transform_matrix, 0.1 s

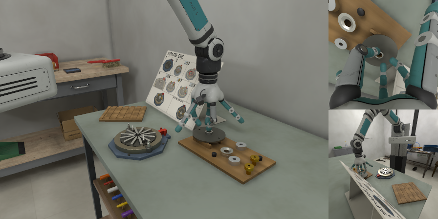R 601 -235 68, -1 1 -100, 66 75 0, 34, tips 0 -25 146, 111 -36 131, 15 20 147, -14 20 147, -113 -37 129. Base. Camera -108 -552 433, 76 52 -37, 56 -83 -3
matrix: -0.748 0.664 -0.007 0.601 0.664 0.748 0.006 -0.235 0.010 0.000 -1.000 0.068; gripper: 0.034; thumb: 0.000 -0.025 0.146; index: 0.111 -0.036 0.131; middle: 0.015 0.020 0.147; ring: -0.014 0.020 0.147; little: -0.113 -0.037 0.129
base: 0.000 0.000 0.000

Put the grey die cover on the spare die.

matrix: -0.739 0.673 -0.006 0.606 0.673 0.739 0.002 -0.245 0.005 -0.002 -1.000 0.068; index: 0.114 -0.037 0.128; ring: -0.015 0.020 0.147; little: -0.113 -0.036 0.129
